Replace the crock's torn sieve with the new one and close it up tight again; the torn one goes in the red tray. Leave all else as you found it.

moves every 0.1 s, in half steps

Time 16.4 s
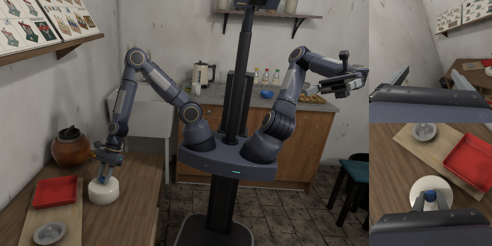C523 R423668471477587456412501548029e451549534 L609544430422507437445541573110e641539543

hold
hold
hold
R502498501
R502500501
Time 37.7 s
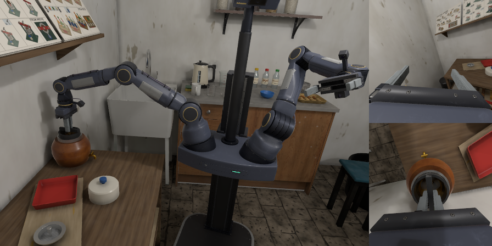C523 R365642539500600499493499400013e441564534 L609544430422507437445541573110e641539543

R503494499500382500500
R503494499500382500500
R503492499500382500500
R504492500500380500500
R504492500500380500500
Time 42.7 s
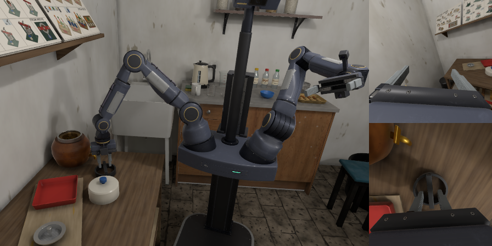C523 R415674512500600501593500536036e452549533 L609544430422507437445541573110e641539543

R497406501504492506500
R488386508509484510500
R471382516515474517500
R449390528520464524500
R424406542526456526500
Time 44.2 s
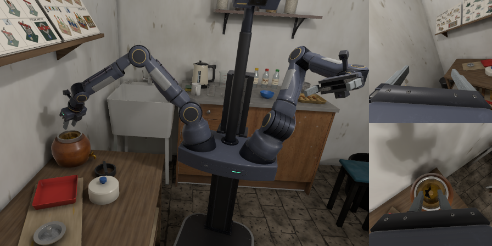C523 R366637538458586527555500584036e456545535 L609544430422507437445541573110e641539543

hold
R502502501
hold
hold
R499514502
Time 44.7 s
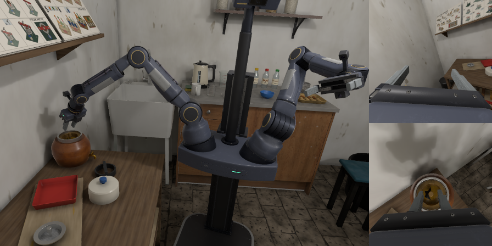C523 R365639539457586527555501584036e455546535 L609544430422507437445541573110e641539543

R496530505
R496544505501502498500e479524504
R496544505
R498536504
R500524500
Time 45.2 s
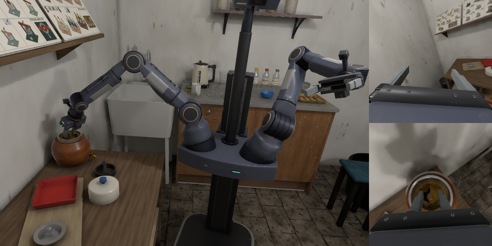C523 R364649540459587528556500583036e450551535 L609544430422507437445541573110e641539543

R501510498
hold
R502498501
hold
R502498501500500500464
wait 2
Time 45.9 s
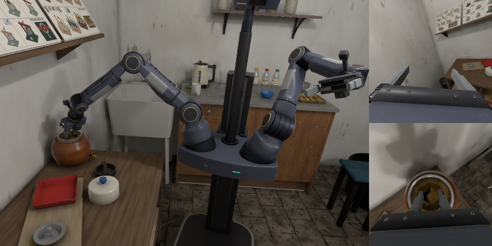C523 R364650540459587528556500583029e450552535 L609544430422507437445541573110e641539543

hold
hold
hold
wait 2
R503480499
R503458499
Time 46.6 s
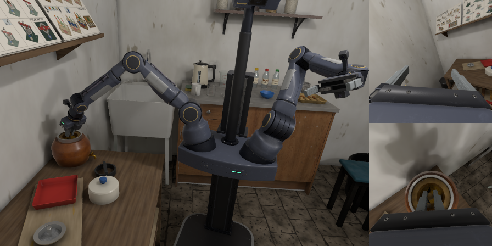C523 R364648540458587528556500583015e450551535 L609544430422507437445541573110e641539543

R503428493
R505416478500498500500
R510436435500492500500
R516474391500484500500
R520502365500482500500
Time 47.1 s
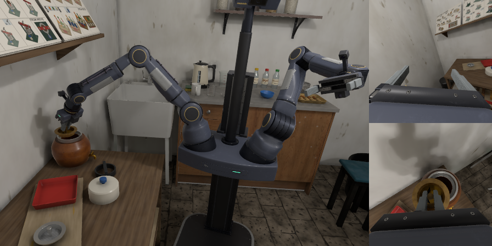C523 R366635527457587525551500586015e456545532 L609544430422507437445541573110e641539543

R520510365500482500500
R521512363500482500500
R521514363500480500500
R520520365500480500500
R519530369500480500500
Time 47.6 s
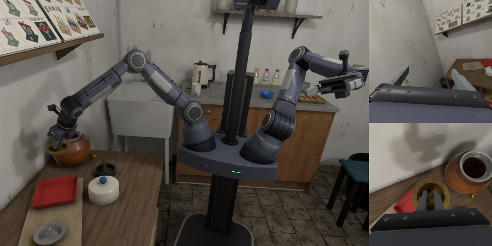C523 R371639489453587517534499594015e453548520 L609544430422507437445541573110e641539543

R517552379497478501500
R514576395497478501500e471552451
R512598425500478500500e470558459
R508608449500478500500
R505602474499482502500
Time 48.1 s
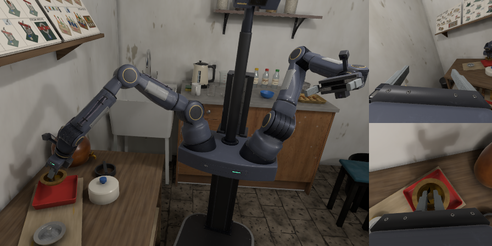C523 R374662467451587508515500599015e446562508 L609544429422507437445541573110e641539543

R503584493499488502500
R503562499498492499500
R501544503500494500500
R501530503
R502522501
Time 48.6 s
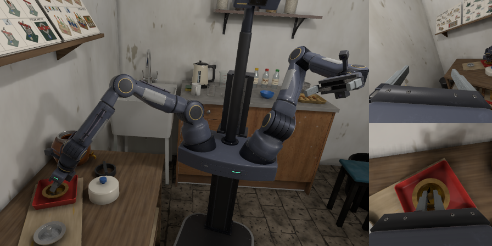C523 R374676467450587505510500600015e443570504 L609544429422507437445541573110e641539543

R502510501
hold
hold
R501500503500500500521
hold
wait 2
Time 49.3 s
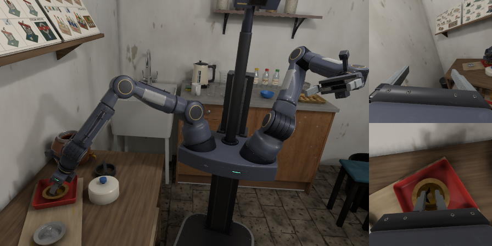C523 R374677467450587505510500600030e443571503 L609544429422507437445541573110e641539543

hold
hold
R502494501
R502474501500496500500
R504450495500492500500
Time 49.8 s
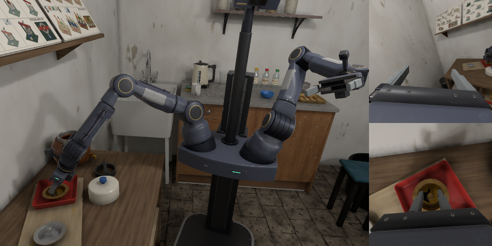C523 R374674467450587504508500600036e443570504 L609544429422507437445541573110e641539543

R509426478499488502500
R519420454499484502500
R533442416499480502500
R546478387499480502500
R552498368499480502500
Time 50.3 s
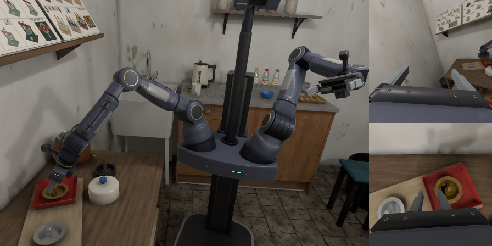C523 R381662447449586496493500600036e447563502 L609544430422507437445541573110e641539543

R551500370501482503500e511532437
R549500373499482502500
R544500386499484502500
R538506405499486502500
R530514428499488502500
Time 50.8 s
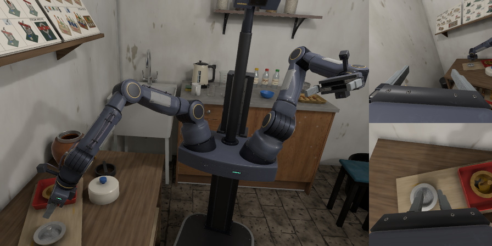C523 R392663418449585489478500598036e451572486 L609544429422507437445541573110e641539543

R519518456
R511518479
R504512495
R503504499
hold
hold
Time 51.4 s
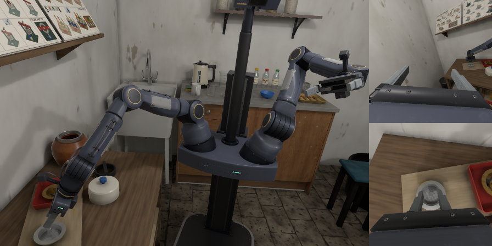C523 R394667413449585488477500597036e452576482 L609544429422507437445541573110e641539543

hold
hold
R499498502
R498498504
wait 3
R497514501
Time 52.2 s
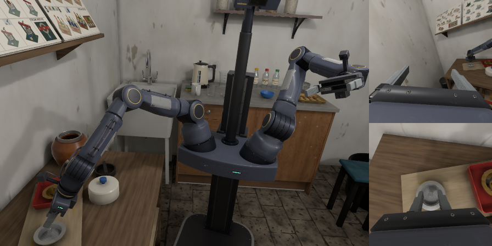C523 R394667414449585488477500597036e452576482 L609544429422507437445541573110e641539543

R496530500
R494544500
R494544500499498502500
R497536503
R497522501
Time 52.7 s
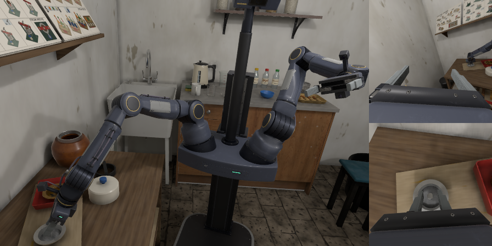C523 R392676413448585487476500597036e451583479 L609544429422507437445541573110e641539543

R499510502
hold
hold
hold
R502498501500500500464
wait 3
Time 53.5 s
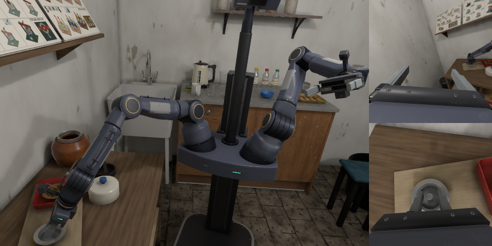C523 R392678413448585487476500597036e451584479 L609544429422507437445541573110e641539543

hold
hold
hold
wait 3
R502480501
R501460503
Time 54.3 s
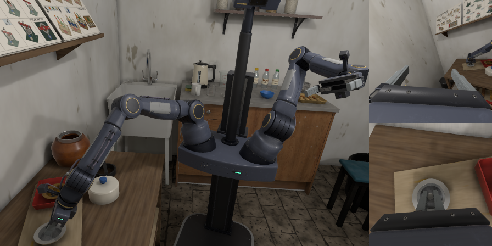C523 R392677413448585487476500597015e451583479 L609544429422507437445541573110e641539543

R500432506
R497418518500502500500
R490412548500510500500e498434547
R483416582500518500500
R476434609500522500500
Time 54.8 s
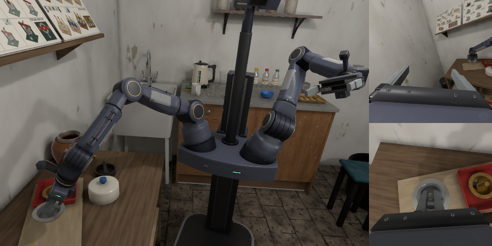C523 R390658422447584490482500598015e451568489 L609544429422507437445541573110e641539543

R473452619500522500500
R472460627500524500500
R472462627501524498500
R471462629501526498500
R473462625500524500500
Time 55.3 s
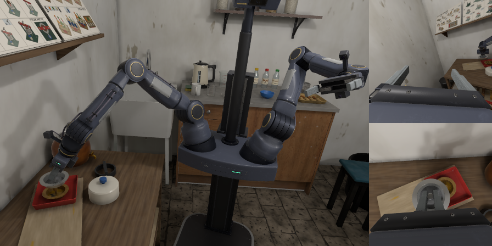C523 R383647454447585501502500600015e453554505 L609544429422507437445541573110e641539543

R472460627502524501500
R473460630502524501500
R474462628500524500500
R474466624500524500500
R472470627500526500500
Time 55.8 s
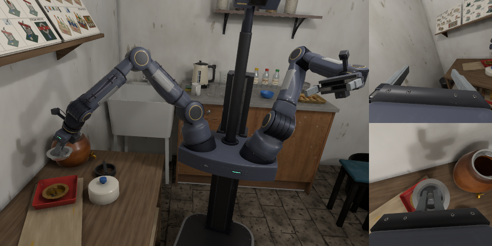C523 R376639483448584511522501598015e457545520 L609544430422507437445541573110e641539543

R475476626500524500500
R474480628500524500500
R472484632500524500500e500496541
R473490630502524501500e497502538
R475496626502524501500
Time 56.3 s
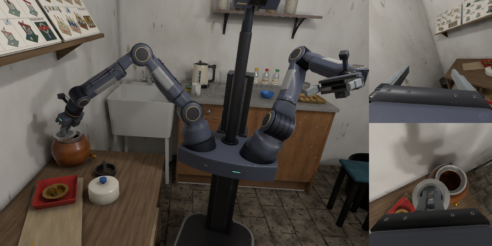C523 R368634519452585523544500590015e458542530 L609544430422507437445541573110e641539543

R477506616500522500500
R481518596500520500500
R489536563
R495546528
R501544509
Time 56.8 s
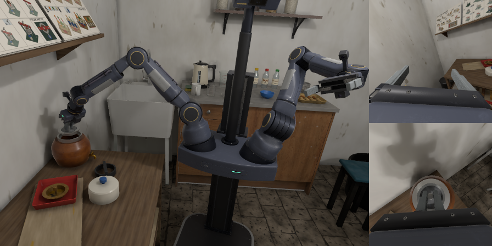C523 R364641540456585530556500583015e454547534 L609544430422507437445541573110e641539543

R500526500
R503512499
R503502499
hold
hold
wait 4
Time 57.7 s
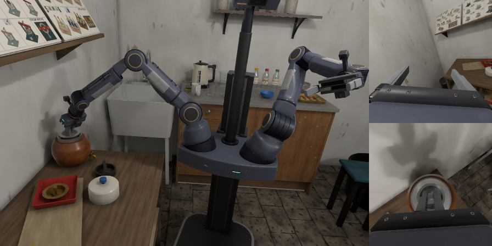C523 R364645540455584530555500583015e452549533 L609544430422507437445541573110e641539543

R503498499
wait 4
R501504498
R501508498
R501510498
R502508501
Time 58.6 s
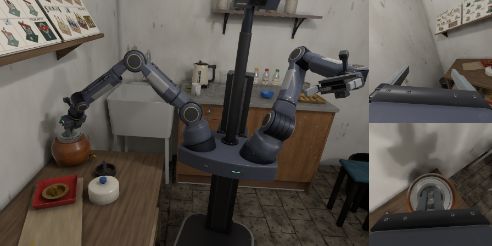C523 R364646539456584530555500583015e452549533 L609544430422507437445541573110e641539543

R502508501
R502508501
R503508499
R503508499
R502508501
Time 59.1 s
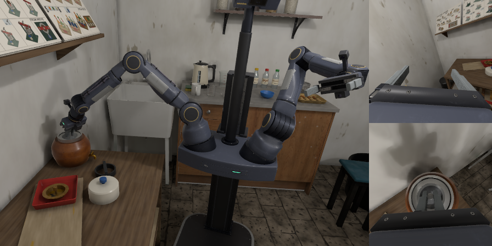C523 R364649539455584530555500583015e451551532 L609544430422507437445541573110e641539543

R502506501
R502502501
hold
hold
R502498501500500500519
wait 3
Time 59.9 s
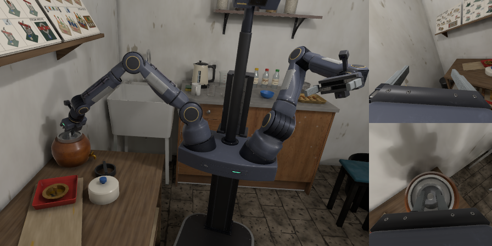C523 R364650540455585530555500583033e450551532 L609544430422507437445541573110e641539543

hold
hold
R503488499
R503468499
R510446496498502499506
R524428489494504498500
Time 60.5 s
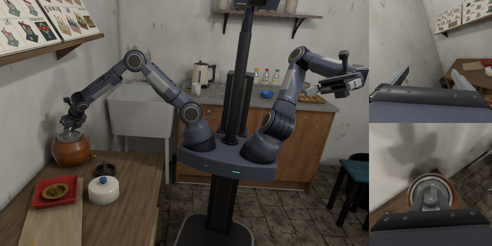C523 R364644539456585529556500583034e453548533 L609544430422507437445541573110e641539543

R553440472489510495500
R587474454482518490500
R610504440476524485500
R619514435473530482500
R621522436471536477500
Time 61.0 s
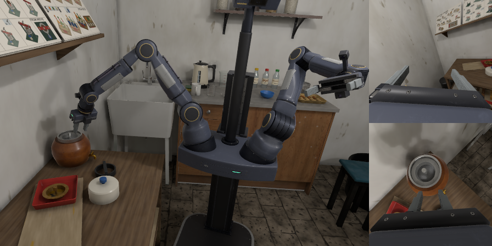C523 R382638530466591522567507574040e464537534 L609544430422507437445541573110e641539543

R621532434466542473500
R612550441467546471500
R598572448469546470500
R574586459479536474500
R546588474486524481500
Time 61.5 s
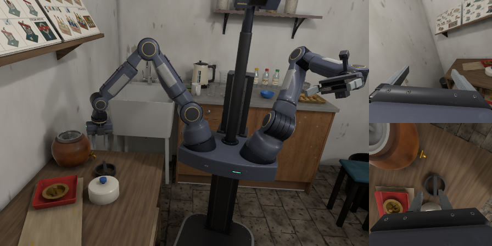C523 R410650515493600504590504542040e464538534 L609544430422507437445541573110e641539543

R526580485492512488500
R513566495
R508548497498502499500e471528501
R503528499
R500514500
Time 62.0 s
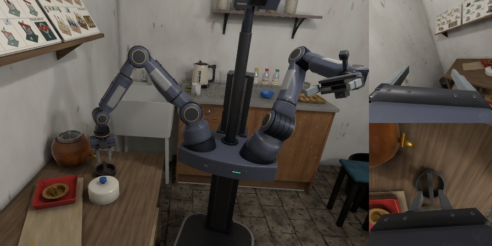C523 R415668512500600500594500535040e455546533 L609544430422507437445541573110e641539543

hold
hold
hold
R502522501500498500492
R501544503502498501500
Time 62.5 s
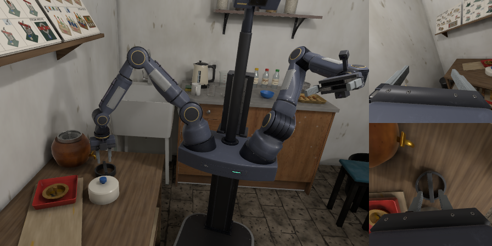C523 R415669512500600500594500535040e454547533 L609544430422507437445541573110e641539543

R501550503
R500538500
R502518501
R502506501
hold
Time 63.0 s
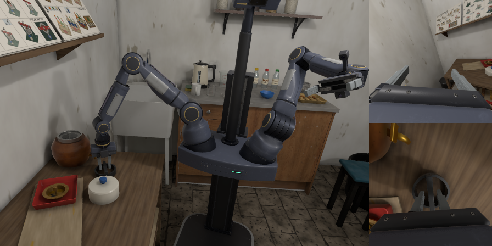C523 R415679512500600500593500535032e449552531 L609544430422507437445541573110e641539543

hold
hold
hold
R501498498500500500468
hold
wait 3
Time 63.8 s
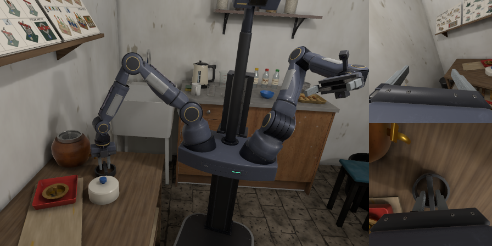C523 R415679512500600500594500535019e449552531 L609544430422507437445541573110e641539543

hold
hold
hold
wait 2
R502482501
R502462501
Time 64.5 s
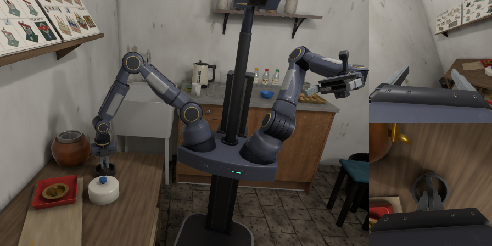C523 R415677512500600500593500536013e450552531 L609544430422507437445541573110e641539543

R502434501499494502500
R502410501500488500500
R497384501500476500500
R494372504500464500500
R479374513498448499500
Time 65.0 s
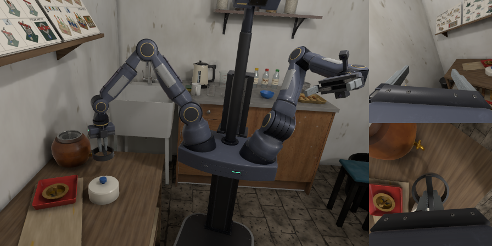C523 R414650513499600500584501554013e463538536 L609544430422507437445541573110e641539543

R463390521499438497500
R444414530501434498500
R427434539500430500500
R410456549500430500500
R398470557500434500500
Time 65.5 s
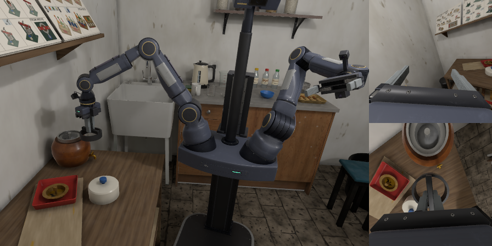C523 R396632522501600500539500592013e465538539 L609544430422507437445541573110e641539543

R387480563499438502500
R387486563499446502500
R407492550499462502500
R435496535501478503500
R450498525501484503500e462554519
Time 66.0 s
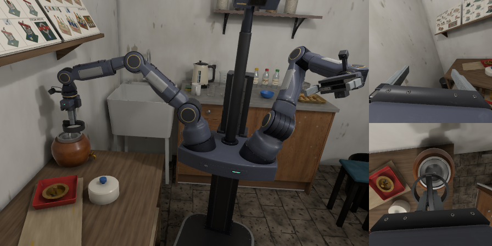C523 R373630535500600500504500600013e450553543 L609544430422507437445541573110e641539543

R454502522502486501500e460568537
R465522522500490500500e467568542
R474542520e475560533
R487546510e483542519
R496532500
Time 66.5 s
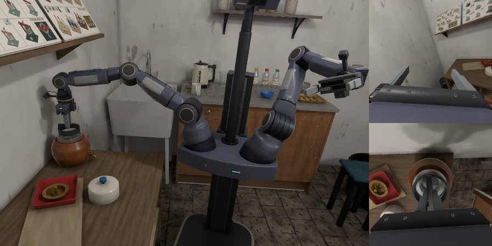C523 R365638539501600499498501600013e442569551 L609544430422507437445541573110e641539543

R502514496
R503502499
hold
hold
hold
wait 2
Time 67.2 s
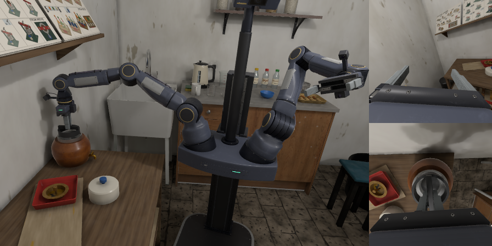C523 R365639539501600500498500600013e442570551 L609544430422507437445541573110e641539543

R503502499502498501500
R505506498
R505506498
R502504501499500502500
R502506501
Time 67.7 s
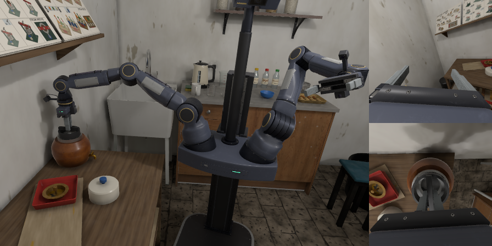C523 R365641539500600500497500600013e442569551 L609544430422507437445541573110e641539543

R503506499
R503506499
R503504499
R503502499
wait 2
R503502499500522500500
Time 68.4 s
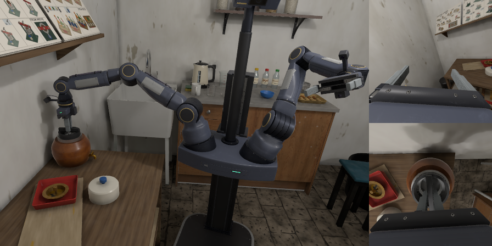C523 R365642539500600500497500600013e442570552 L609544430422507437445541573110e641539543

R503502499500548500500
R503502499500576500500
R503502499500598500500
R503502499500608500500
R503502499500614500500
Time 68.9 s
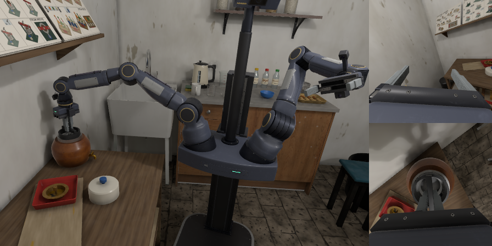C523 R365642538500600500561500579013e442568549 L609544430422507437445541573110e641539543

R503502499500612500500
R502502501500614500500
R502502501500614500500e499500493
R503502499500612500500
R503502499500612500500
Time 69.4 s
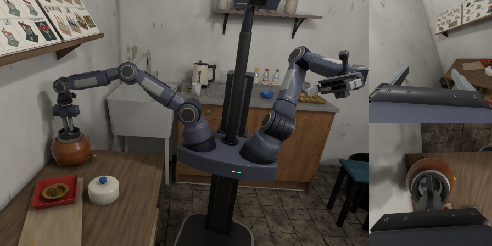C523 R365642538500600500600500492013e441567546 L609544430422507437445541573110e641539543

R504502500500612500500
R504502500500614500500
R504502500500610500500
R504502500500612500500
R504502500500612500500
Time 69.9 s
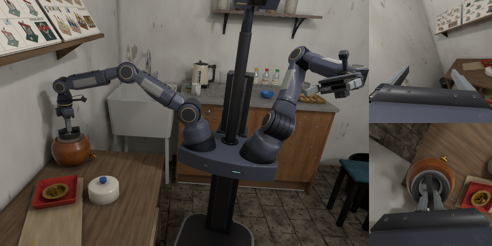C523 R365642539500600500549500413013e441566543 L609544430422507437445541573110e641539543

R504500500500614500500
R504500500500612500500e500498494
R504500500500612500500
R504500500500614500500
R504500500500614500500
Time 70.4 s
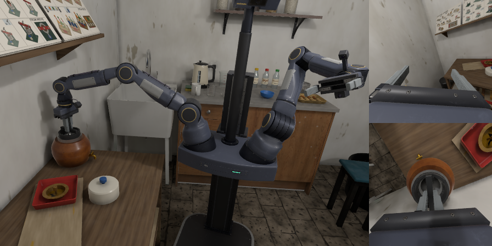C523 R365642539500600500453500412013e441565540 L609544430422507437445541573110e641539543

R504500500500614500500
R503500497500614500500
R503500497500614500500
R503500497500612500500
R503500499500612500500
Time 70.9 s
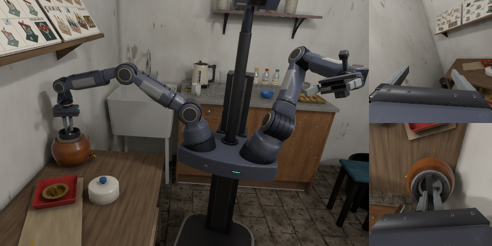C523 R365642539500600500400500492013e441565536 L609544430422507437445541573110e641539543

R503500499500610500500
R503500499500610500500e499498493
R503500499500612500500
R503500499500612500500
R503500499500610500500
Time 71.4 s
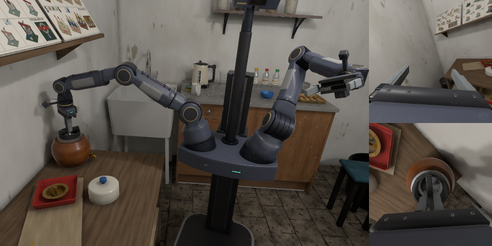C523 R365643539500600500438500578013e441564533 L609544430422507437445541573110e641539543

R503500499500608500500
R503500499500578500500
R503500499500550500500
R503502499500532500500e498504484
R503500499500526500500e497508466
